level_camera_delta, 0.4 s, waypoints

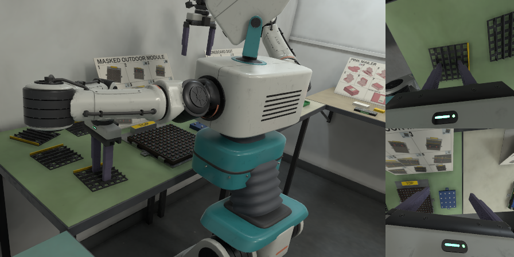R 48 239 1481, 0 100 0, 80 0 61, 128. L -212 532 867, 0 100 0, -70 0 72, 50. Base. Camera 551, 5 38 92, 99 -13 0

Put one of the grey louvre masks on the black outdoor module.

R500500500500500500500 L500500500500499500478 B500500500
